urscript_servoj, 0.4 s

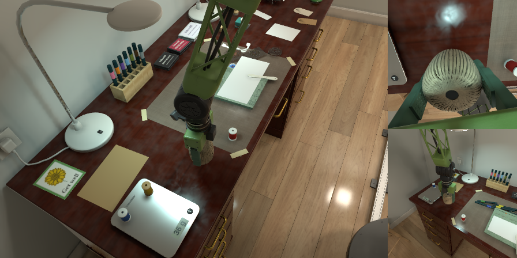R joints -3 54 107 0 20 4, 839 47 86, 0 0 -100, 0 -100 0, 71. Torso joints 753. Base. Camera 636 505 817, 27 -57 -77, -94 -34 -8
servoj([-0.0610, 0.9350, 1.8629, -0.0042, 0.3472, 0.0650])
rq_move(80)
set_torso([0.753])
set_base([0.000, 0.000, 0.0000])

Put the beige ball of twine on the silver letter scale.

servoj([-0.1675, 0.9466, 1.7518, 0.0014, 0.4465, 0.1657])
rq_move(104)
